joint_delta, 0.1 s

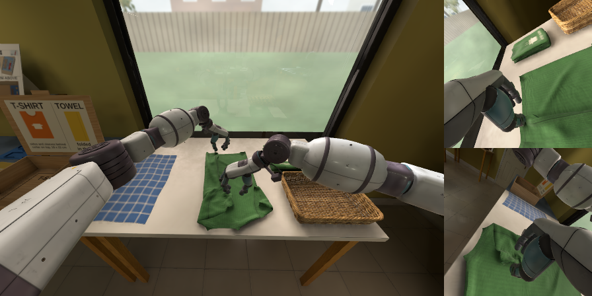R joints 100 50 -80 113 90 -52 -20, 636 -53 85, 0 5 -100, 21 98 5, 36, tips 21 30 153, 30 86 154, 6 86 154. L joints 106 16 -76 48 94 -59 -44, 969 12 67, 5 5 -100, -39 92 2, 29, tips 21 -34 153, 30 -83 155, 6 -83 154. Torso joints 412. Base. Head 0 35. Camera 233 0 580, 82 0 -57, 0 -100 0

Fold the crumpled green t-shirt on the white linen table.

R527508510509503469539499t500500500i500500500m500500500 L513519496538501501541501t500500500i500500500m500500500 B500500500
